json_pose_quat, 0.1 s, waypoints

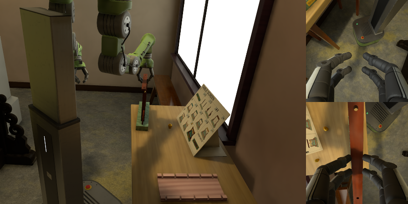R 502 -20 278, -1 0 -100, -65 76 0, 21, tips 18 -18 146, 18 19 147, -18 19 146, -18 -18 146. L 353 464 157, -17 -49 -85, -94 34 0, 24, tips 19 20 146, 18 -20 147, -18 -20 146, -18 20 147. Base. Camera -624 -1000 842, 71 56 -43, 65 -75 8
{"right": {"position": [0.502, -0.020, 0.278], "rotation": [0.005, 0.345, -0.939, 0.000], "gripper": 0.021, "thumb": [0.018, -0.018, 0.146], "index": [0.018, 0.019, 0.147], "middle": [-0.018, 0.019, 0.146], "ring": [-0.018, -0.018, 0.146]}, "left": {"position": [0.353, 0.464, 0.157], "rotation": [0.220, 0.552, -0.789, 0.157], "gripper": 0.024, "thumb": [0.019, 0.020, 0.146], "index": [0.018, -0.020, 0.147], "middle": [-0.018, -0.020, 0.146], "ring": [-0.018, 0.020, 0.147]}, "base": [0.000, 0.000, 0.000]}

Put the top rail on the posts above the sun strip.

{"right": {"position": [0.515, -0.017, 0.268], "rotation": [0.000, 0.340, -0.940, 0.000], "gripper": 0.006, "thumb": [0.018, -0.001, 0.139], "index": [0.018, -0.007, 0.135], "middle": [-0.018, -0.006, 0.135], "ring": [-0.018, 0.005, 0.136]}, "left": {"position": [0.352, 0.464, 0.158], "rotation": [0.218, 0.552, -0.789, 0.157], "thumb": [0.019, 0.019, 0.147], "middle": [-0.018, -0.019, 0.146]}}
